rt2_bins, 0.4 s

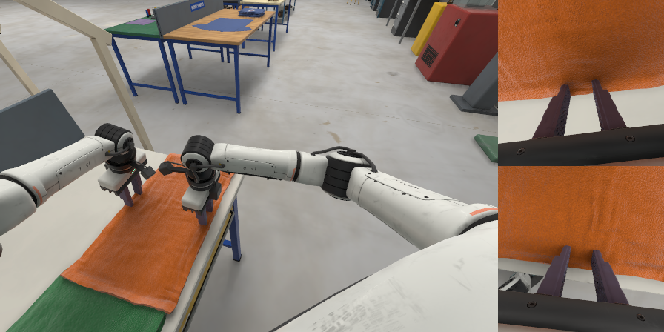R 491 -46 820, 7 8 -99, 77 -63 0, 35. L 650 150 822, 17 20 -97, -77 63 0, 36. Base. Head -24 46. Camera 144 -33 1362, 64 -29 -72, -41 -91 0

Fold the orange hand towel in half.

0 128 128 124 128 128 128 192 128 128 125 128 128 128 193 128 128 128 128 128
